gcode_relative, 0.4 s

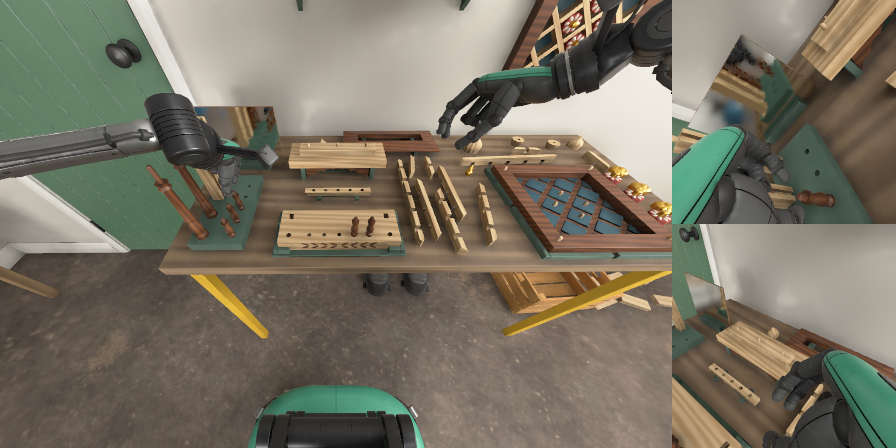R 555 -210 211, -20 54 -82, 94 34 0, 28, tips 15 25 124, 24 68 126, 6 68 125, -10 41 66, -22 39 60. L 553 228 96, 5 27 -96, -100 0 -5, 14, tips 15 -27 124, 15 -67 125, 7 -43 74, -10 -40 66, -22 -39 60. Base. Head 0 38. Camera 181 0 423, 63 0 -78, 0 -100 0

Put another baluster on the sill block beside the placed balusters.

T1 G91 G1 X0.0 Y0.0 Z0.0 A0.0 B0.0 C0.0 S28.0
T2 G91 G1 X-0.7 Y-0.2 Z-22.9 A-0.3 B-0.6 C0.2 S10.8
T2 M100 (thumb) 0.2 -2.7 0.2
T2 M100 (index) -0.6 2.1 -0.1
